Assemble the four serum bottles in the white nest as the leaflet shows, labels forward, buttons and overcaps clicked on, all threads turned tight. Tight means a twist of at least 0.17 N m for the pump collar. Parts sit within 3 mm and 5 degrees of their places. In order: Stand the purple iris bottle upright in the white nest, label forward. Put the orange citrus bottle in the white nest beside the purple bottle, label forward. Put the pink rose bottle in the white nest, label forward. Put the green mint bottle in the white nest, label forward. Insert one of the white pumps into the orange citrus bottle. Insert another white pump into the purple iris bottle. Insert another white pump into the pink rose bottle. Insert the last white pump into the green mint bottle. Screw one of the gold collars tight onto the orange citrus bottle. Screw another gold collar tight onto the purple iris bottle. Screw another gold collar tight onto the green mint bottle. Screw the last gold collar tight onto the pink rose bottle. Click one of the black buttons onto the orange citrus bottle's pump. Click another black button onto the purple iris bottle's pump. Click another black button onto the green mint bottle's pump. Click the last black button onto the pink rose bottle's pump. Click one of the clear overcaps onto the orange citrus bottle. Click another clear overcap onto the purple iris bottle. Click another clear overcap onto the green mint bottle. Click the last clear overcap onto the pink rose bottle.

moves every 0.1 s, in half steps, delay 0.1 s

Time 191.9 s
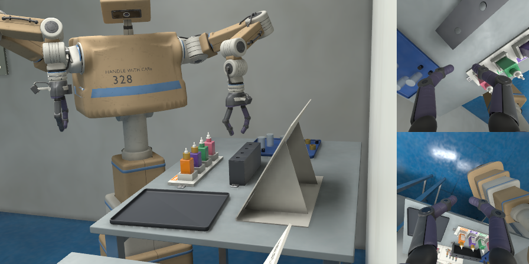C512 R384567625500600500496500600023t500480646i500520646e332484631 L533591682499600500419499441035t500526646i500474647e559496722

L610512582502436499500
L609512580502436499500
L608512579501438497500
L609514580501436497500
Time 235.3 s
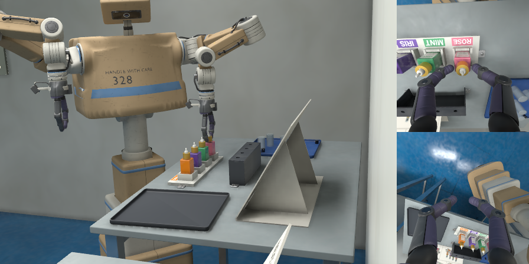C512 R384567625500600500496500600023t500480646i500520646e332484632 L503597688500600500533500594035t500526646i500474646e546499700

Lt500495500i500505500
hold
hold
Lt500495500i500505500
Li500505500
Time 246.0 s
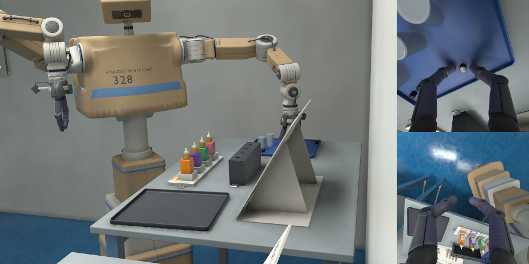C512 R384567626500600500496500600023t500480646i500520646e332484632 L584617700500600500565500424025t500521646i500479647e566518743

L497498502
hold
Lt500494500i500505500
hold
Li500505500
Lt500494500i500505500
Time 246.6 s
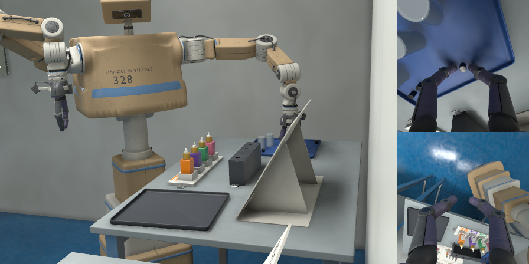C512 R384567626500600500496500600023t500480646i500520646e332484632 L584617700500600500565500424017t500517646i500483647e566518743

Lt500494500i500505500
Lt500494500i500505500
Lt500496498i500505498
Lt500490495i500514494
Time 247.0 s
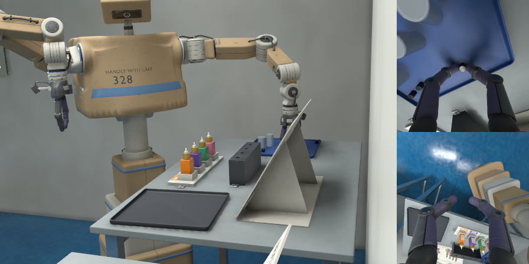C512 R384567626500600500496500600023t500480646i500520646e332484632 L584617700500600500565500424012t500514647i500486647e566518743

Lt500485492i500522489
Lt500483492i500524488
hold
L498496501
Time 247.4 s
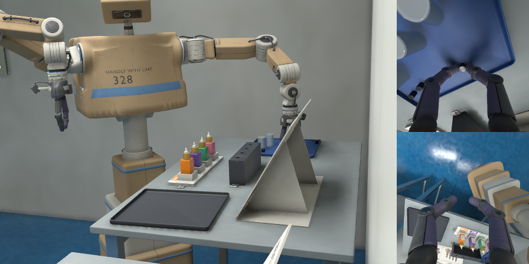C512 R384567626500600500496500600023t500480646i500520646e332484632 L584618701500600500565500424009t500512646i500487646e566518743

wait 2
L492476498500498500500
L482454489500496500500
L458434471500492500500
L433428456500490500500
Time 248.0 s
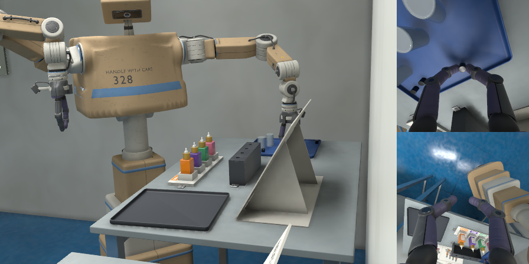C512 R384567626500600500496500600023t500480646i500520646e332484632 L581612699500600500566500425009t500512646i500487646e566515744

L411432443500488500500
L400438435500486500500e490464443
L397448430501484502500e485456426
L395454431501484502500e477454416
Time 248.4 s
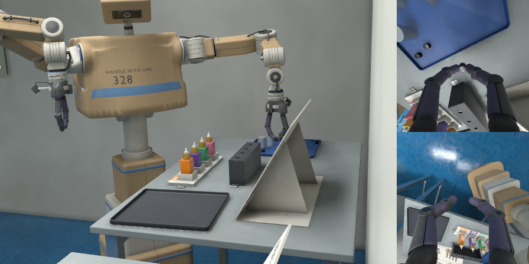C512 R384567626500600500496500600023t500480646i500520646e332484632 L566600688501600499572499431009t500512646i500487646e566511738

L392460429501484502500e470458409
L394466432501486502500e461464409
L392468429499484503500e450462406
L392470429498484501500e441468407
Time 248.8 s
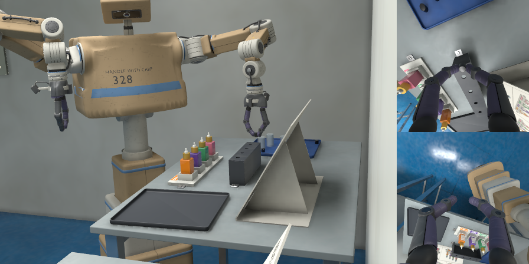C512 R384567625500600500496500600023t500480646i500520646e332484632 L544592673501600500579500439009t500512646i500487646e560502720

L394474429498484501500e437478412
L392478429499484503500
L393480430499484503500e419490415
L393482430500486500500e406484421
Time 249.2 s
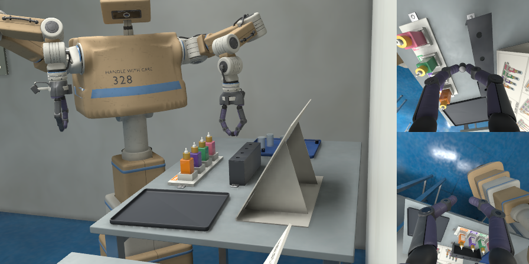C512 R384567625500600500496500600023t500480646i500520646e332484632 L519586656500600500587500450009t500512646i500487646e542496696

L394484429498486501500e398490427
L391490427498484501500e391504431
L395498431498484501500
L407504438498486501500
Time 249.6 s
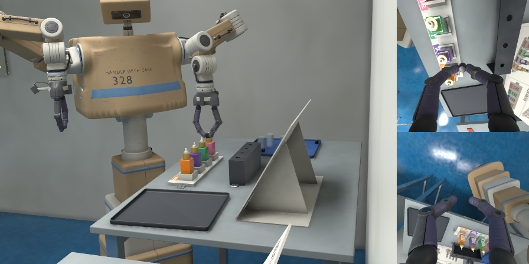C512 R383567625500600500496500600023t500480646i500520646e332484632 L496584640500600501592500460009t500512646i500487646e519495682

L433512456498490501500
L457518474
L482512489497498499500
hold
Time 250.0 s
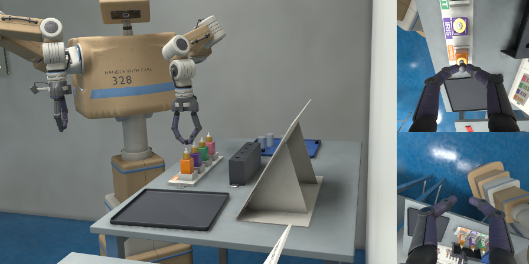C512 R383567625500600500496500600023t500480646i500520646e332483632 L482587631500600501594500466009t500512646i500487646e506500677

hold
L502498503498500501500
hold
hold
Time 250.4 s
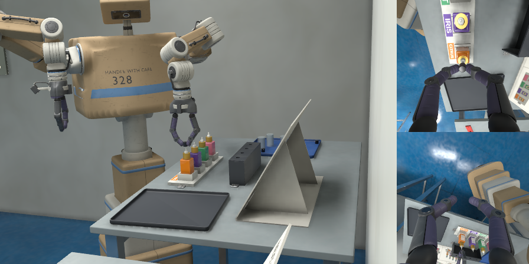C512 R384567625500600500496500600023t500480646i500520646e332484632 L482587631500600500594500466009t500512646i500487646e506500677

L503502505
L504506507
L504510507
L501512506
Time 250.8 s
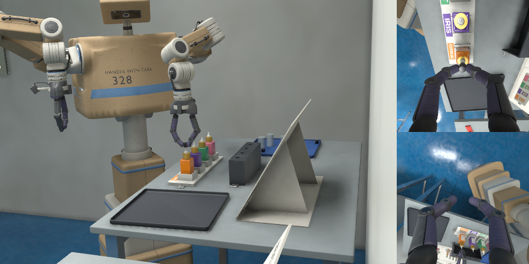C512 R383567625500600500496500600023t500480646i500520646e332484632 L483588631500600500594500466009t500512646i500487646e507500677

L500508504
hold
hold
hold
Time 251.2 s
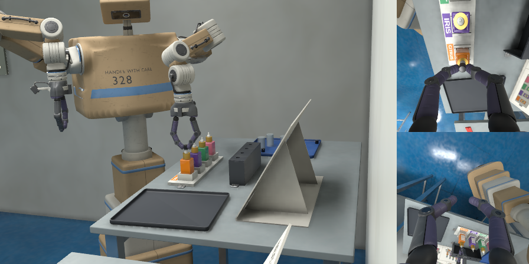C512 R383567625500600500496500600023t500480646i500520646e332484632 L483590631500600500594500466009t500512646i500487646e507502677

hold
L503498505
L504498507
hold
hold
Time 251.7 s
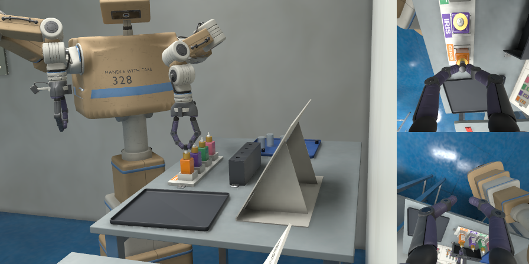C512 R383567625500600500496500600023t500480646i500520646e332484632 L483590631500600500594500466009t500512646i500487646e508502677

hold
Lt500481491i500529484
L499500503t500471483i500542470
Lt500466478i500547462
hold
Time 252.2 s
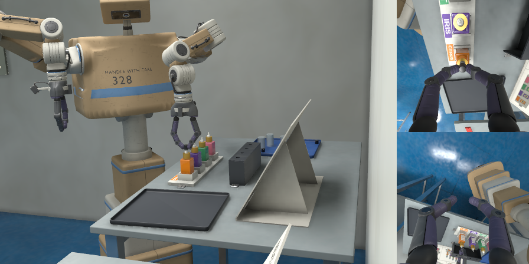C512 R383567625500600500496500600023t500480646i500520646e332484632 L483590631500600500594500466008t500512646i500488646e508502677

L500510504
L500520504t500466478
L500520504i500546464
hold
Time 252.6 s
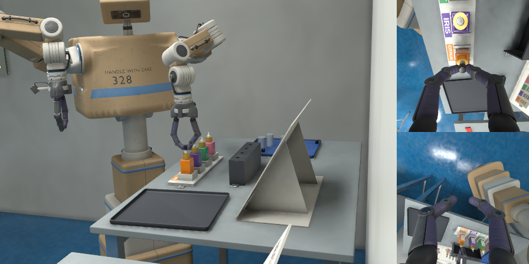C512 R383567626500600500496500600023t500480646i500520646e332484632 L483591631500600499594499467007t500512645i500488645e507502677

hold
L501506506
L501494506
L501486506
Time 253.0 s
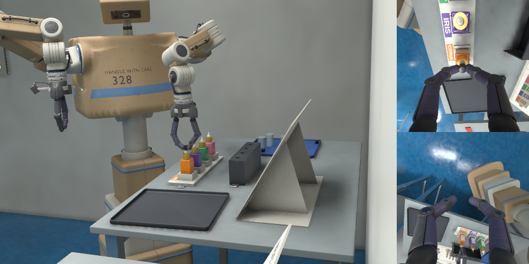C512 R384567625500600500496500600023t500480646i500520646e332484631 L483591631500600500594500466007t500511645i500488645e508502677

L500480504
L500482504
hold
hold
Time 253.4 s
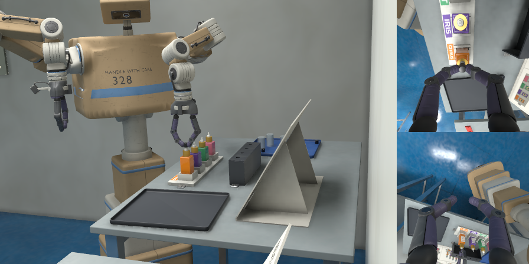C512 R383567625500600500496500600023t500480646i500520646e332484632 L483588631500600500594500466007t500511645i500488645e508501677

hold
L500506504t500481491i500527486
L500514504t500499500i500501500
L500510504t500502500i500498500
Lt500504500i500497500
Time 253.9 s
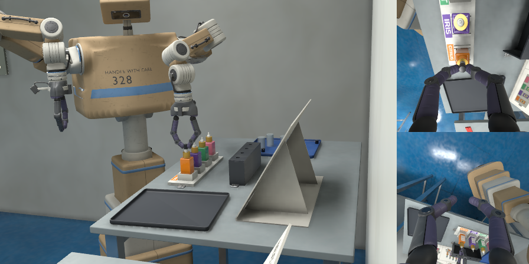C512 R383567625500600500496500600023t500480646i500520646e332484632 L483590631500600500594500466010t500513646i500486646e508502677

Lt500507500i500495500
L502496503t500507499i500493500
L502478503t500505500i500496501
L504462507500502500500t500502500
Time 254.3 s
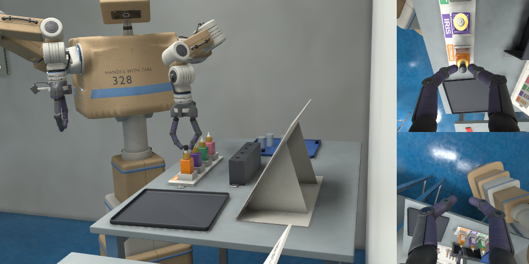C512 R383567625500600500496500600023t500480646i500520646e332484632 L483590631500600500594500466021t500519646i500482646e508502677

L517466525500508500500
L536480546500518500500
L559494574501530502500e583476535
L576506595500538500500
